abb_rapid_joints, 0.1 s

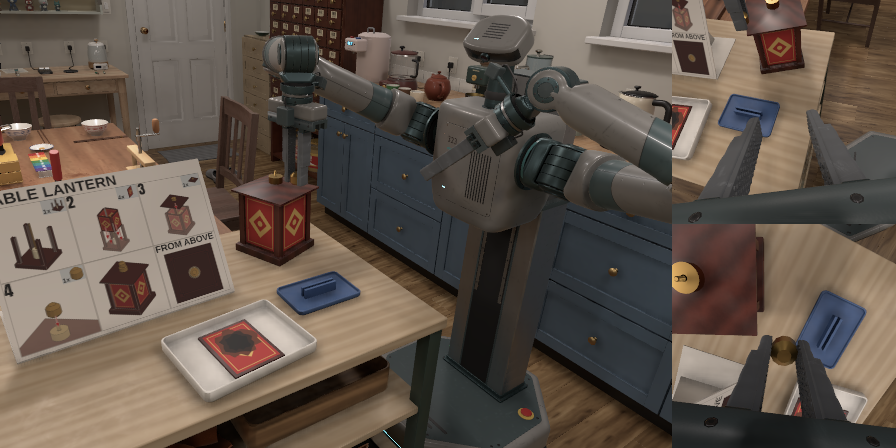R joints 116 24 -92 93 -66 97 -126, 585 -82 236, 1 1 -100, -26 96 0, 27. L joints 115 68 -74 135 -58 64 6, 417 163 305, 26 -67 -69, -93 -36 1, 50. Torso joints 571. Base. Camera 1144 849 626, -53 -74 -42, -82 57 4
T_ROB_R: MoveAbsJ [115.7,24.2,-92.0,92.5,-66.5,96.9,-125.9], vmax, fine, tool0;
T_ROB_R: g_MoveTo 26.5;
T_ROB_L: MoveAbsJ [115.0,68.4,-73.5,134.6,-58.2,64.0,5.8], vmax, fine, tool0;
T_ROB_L: g_MoveTo 49.9;
Set_torso [570.9];
Set_base [0.0,0.0,0.0];

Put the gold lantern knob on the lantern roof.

T_ROB_R: MoveAbsJ [116.1,31.1,-90.0,95.5,-66.2,101.0,-141.2], vmax, fine, tool0;
T_ROB_R: g_MoveTo 18.6;
